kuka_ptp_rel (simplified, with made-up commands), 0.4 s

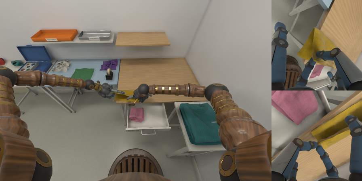R joints 35 67 -111 108 38 -72 76, 653 -36 852, 39 7 -92, 91 16 39, 0, tips 0 -10 174, 115 0 177, 2 9 173, -116 0 177. L joints 50 90 -134 98 -85 12 29, 703 220 850, 31 -48 -82, 91 -9 40, 0, tips 0 10 174, 124 0 174, 0 -8 173, -116 0 177. Torso joints 422. Base. Head 0 52. Camera 113 1 1659, 61 0 -79, 0 -100 0

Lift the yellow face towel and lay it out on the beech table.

R: PTP_REL {A1 1.08, A2 -2.31, A3 -3.27, A4 1.38, A5 -7.35, A6 0.29, A7 3.55}
L: PTP_REL {A1 3.65, A2 -4.09, A3 0.88, A4 1.48, A5 -19.55, A6 -0.29, A7 12.58}
SET_torso({t1 -3.0})
